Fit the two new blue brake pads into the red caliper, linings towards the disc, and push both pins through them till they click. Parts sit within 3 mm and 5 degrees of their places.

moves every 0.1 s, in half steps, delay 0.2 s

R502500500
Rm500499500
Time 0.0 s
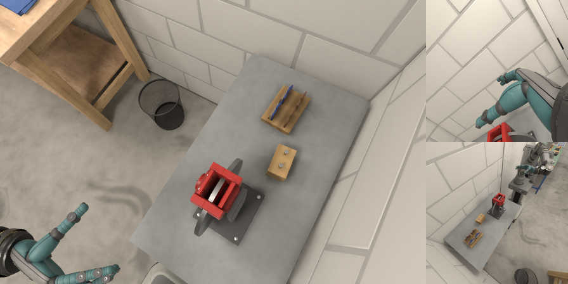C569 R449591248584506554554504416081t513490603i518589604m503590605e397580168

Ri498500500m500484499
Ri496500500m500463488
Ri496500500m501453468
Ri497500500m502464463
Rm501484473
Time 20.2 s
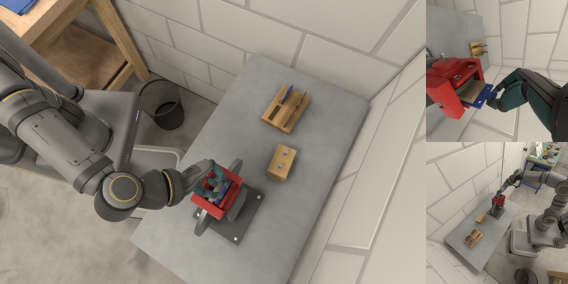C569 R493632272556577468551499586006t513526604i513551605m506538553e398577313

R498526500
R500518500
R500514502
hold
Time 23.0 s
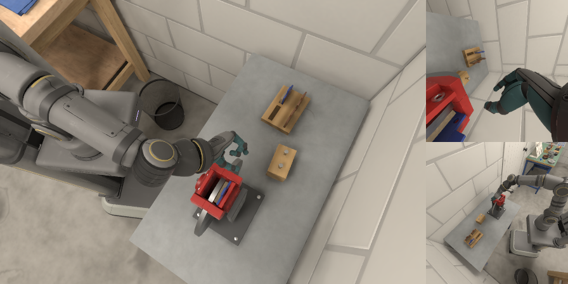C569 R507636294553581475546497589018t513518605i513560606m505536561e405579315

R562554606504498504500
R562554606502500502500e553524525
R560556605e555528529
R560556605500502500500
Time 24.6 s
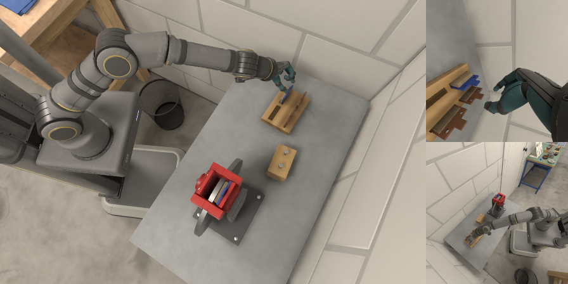C569 R547678365552578464556500583018t513518605i513560606m505536562e438613348

R504510502500500498500
hold
R500498498
hold
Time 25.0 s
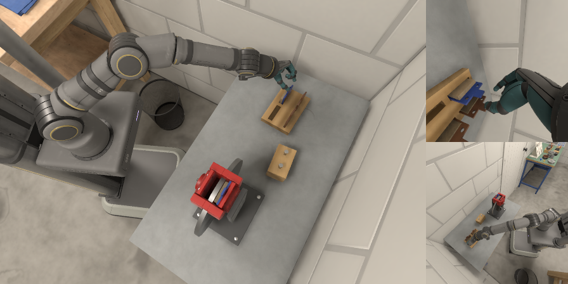C569 R549683368553577463557500582018t513518605i513560606m505536562e439617349

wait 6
R498498496
hold
hold
R500498498
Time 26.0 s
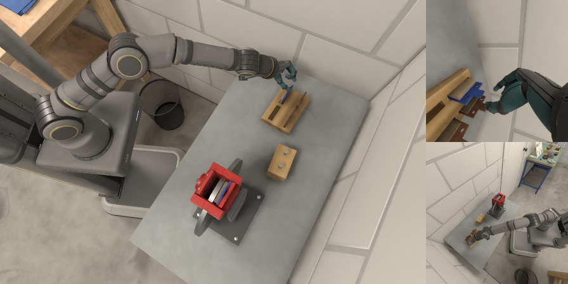C569 R549682368553577463557500582018t513518605i513560606m505536562e439616349

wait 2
R498510498
R498520498
R498532498
R500534498
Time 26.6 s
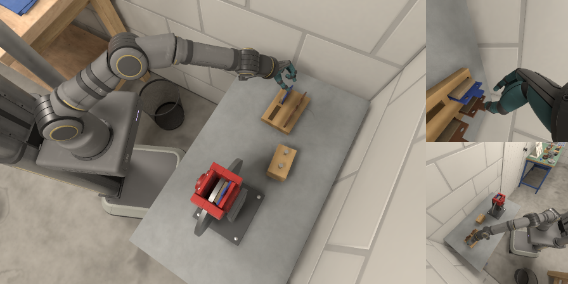C569 R549683368553577463557500582018t513518605i513560606m505536562e440617348

R500532498
R500524498
R500512498
hold
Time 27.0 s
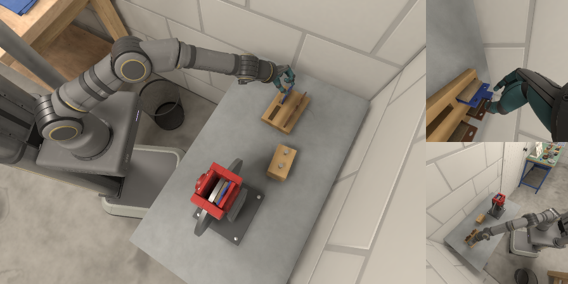C569 R549689368553577463557500582018t513518605i513560606m505536562e441619348

hold
hold
R500500498t500505500i500493500
hold
Rt500505500i500493500
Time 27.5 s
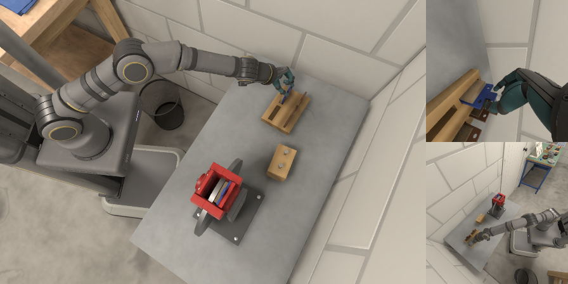C569 R549690368553577463557500582016t513519605i513559606m505536562e441620347

Rt499505500i500492499
Ri500493500
Rt500502500i500498500
Rt501504499i501494498
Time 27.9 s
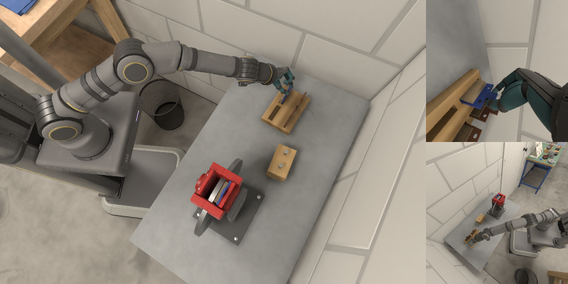C569 R549690368553577463557500582008t513524605i513552606m505536562e441620347

Rt501510497i502489496m500500498
Rt501514495i502485494m500500497
Ri502487495
R500490498t501515496i503485495m500500497
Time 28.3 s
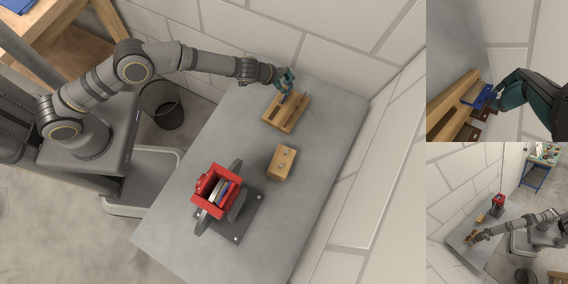C569 R549690368553577463557500582006t513525604i513550605m505536560e441620347

R500478498
R498460500m500500497
R498444498
R498420498e479468517
R498400498i501485494m500500497
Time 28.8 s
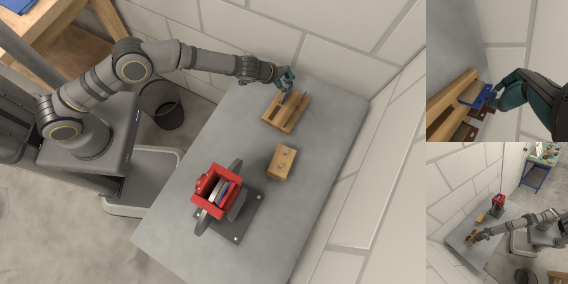C569 R549687368553577464557500582006t513525605i515550606m505537557e440617348

R491384489502508502500
R476382469506520506500
R463396450511536515500m500501498
R457414440519552519500
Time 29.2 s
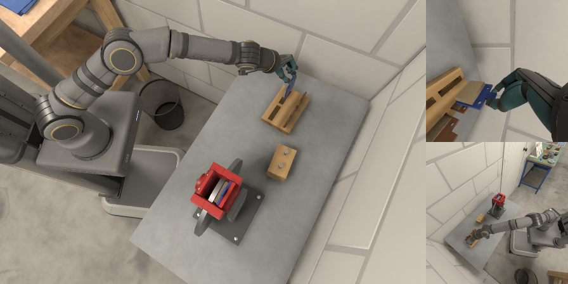C569 R548670367551577463559500581006t513525605i514550606m505537555e435610351

R457432438523564521500
R459440438527570519500
R457448436527572517500
R458450434529572516500
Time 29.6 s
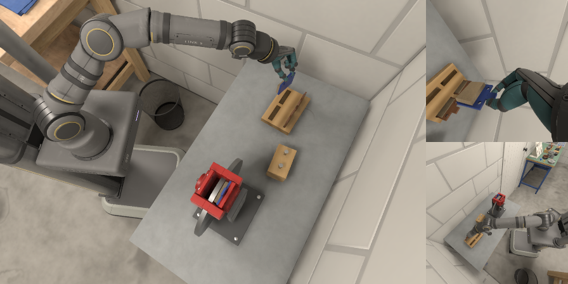C569 R540656357531586460580499560007t513524605i514550606m505538553e428604355

R456454433531572512500e485492511
R456454431532572508500
R456456433534572504500
R456456431534572502500
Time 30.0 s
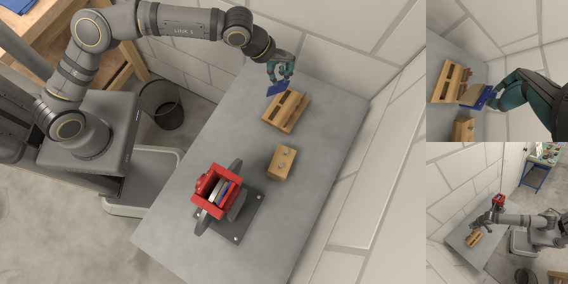C569 R533648348509594466597500526007t513524605i514550606m505538553e426603356

R454456429532572498500
R452458427532572496500
R452460429531572490500e473486511
R450460429529572488500e473488513
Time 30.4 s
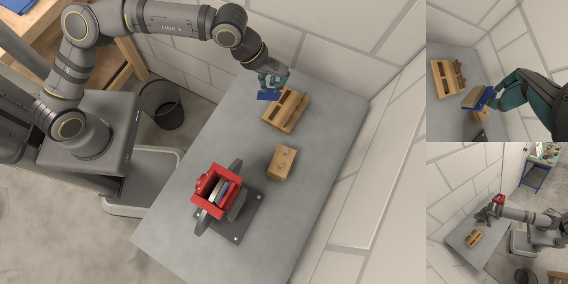C569 R524640335497599487597500477007t513524605i514550606m505538553e421599357

R450462429527572483500e473492517
R450462427525572481500e473494517
R450464427523572479500e475500521
R448464429519570477500
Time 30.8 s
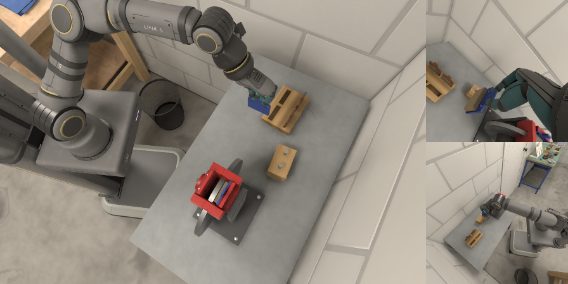C569 R515634324504600506578500438007t513524605i514550606m505538553e416597360

R448466431517570475500t503515496i502486495
R448466431513572473500
R448468431512572471500
R448470431508572470500
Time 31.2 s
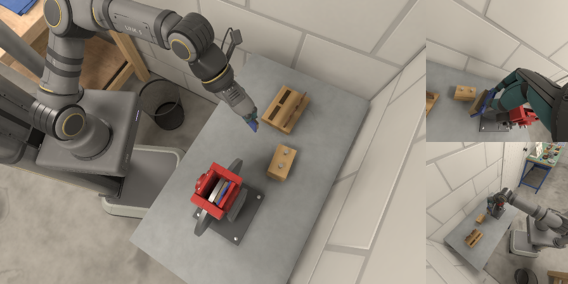C569 R506628312523597512545500411007t513524605i513550606m505538553e412598364

R450472431506572470500
R450472431502572470500
R452474431498572470500
R450476431494572470500e533560520
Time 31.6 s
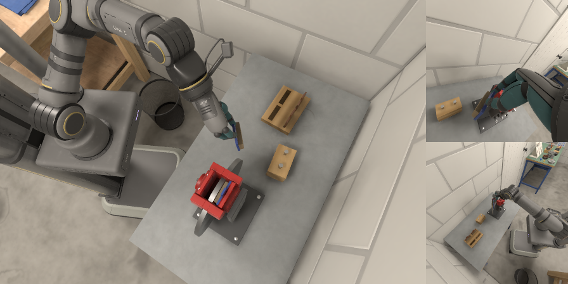C569 R499623302541591504509500400007t514525605i513550606m505538553e412602368

R450482429492568471500
R448488423491560477500
R454496429493544484500
R465510444494526492500
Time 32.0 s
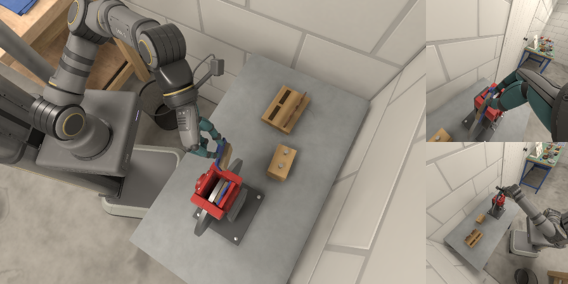C569 R489618287555580478462500408007t514525605i513550606m505538553e419613371

R480514467496512496500t501515495
hold
R498504494
hold
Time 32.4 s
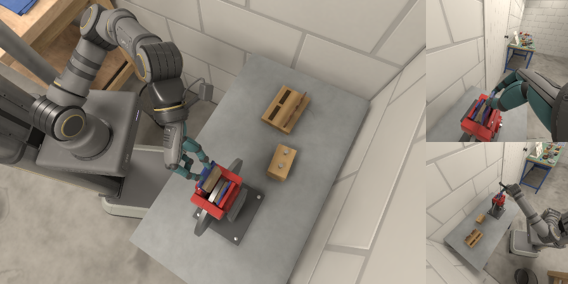C569 R484620278555577466448500415006t514525605i513550606m505538553e421616371

hold
hold
hold
hold
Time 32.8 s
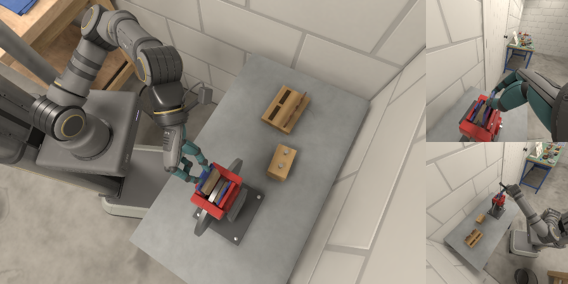C569 R484620278555576466447500415006t513525605i513550606m505538553e421616371

hold
hold
R502498498504500504500
R504498496505500512500
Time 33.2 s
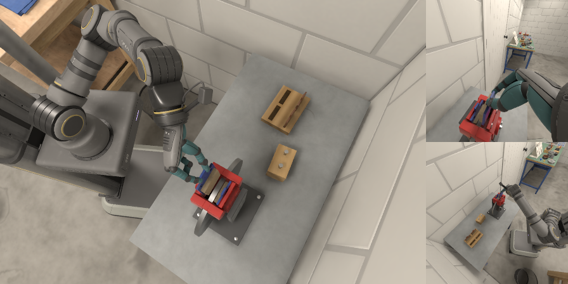C569 R484620278555576466448500415006t513525605i513550606m505538553e421616371

R508498492511500523500
R513500491514500529500
R515498491516502533500
R515498491516502533500
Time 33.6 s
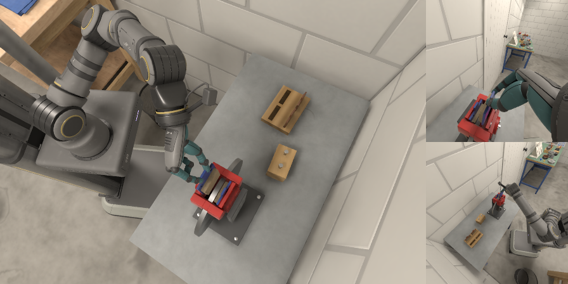C569 R484620278548582469448499415006t513525605i513550606m505538553e424613367

R510498493513500527500
R506498494509500519500
R502498496505500510500
hold
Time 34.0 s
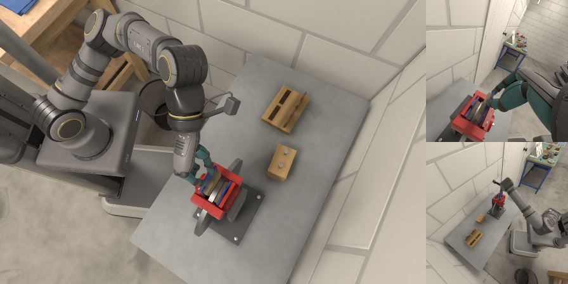C569 R486621277532592477447497415006t513525605i513550606m505538553e429609359

hold
hold
hold
hold
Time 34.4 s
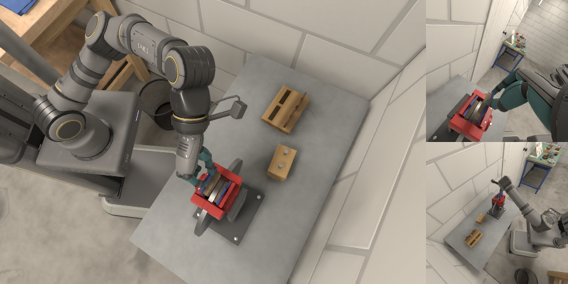C569 R486621276529593478447496415006t513525605i513550606m505538553e430609358

hold
hold
hold
hold
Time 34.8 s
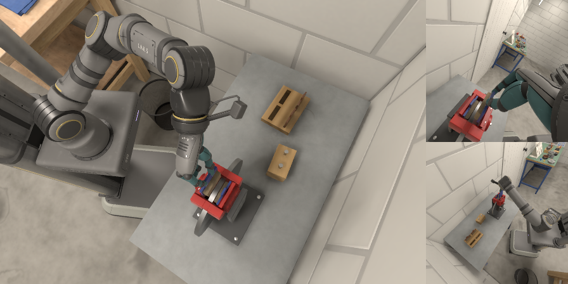C569 R486621276529593478447497415006t513525605i513550606m505538553e430609358

hold
R500500500
hold
hold
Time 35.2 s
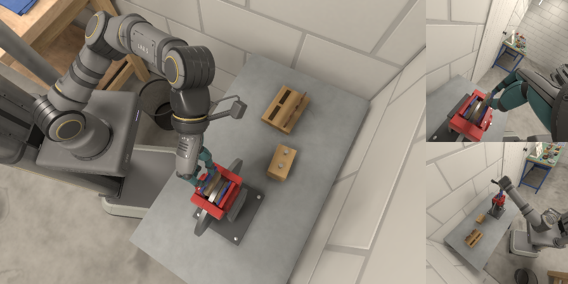C569 R486621276529593478447497415006t513525605i513550606m505538553e430609358

hold
R500502498500500502500
R498504498
R498514498498500502500
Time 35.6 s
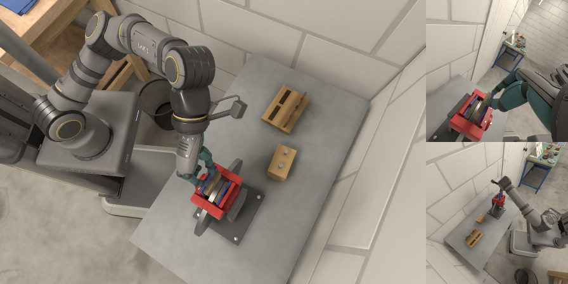C569 R486621277529593478447497415006t513525605i513550606m505538553e430609358

R498520500
R494524502
R490524505
R490524503
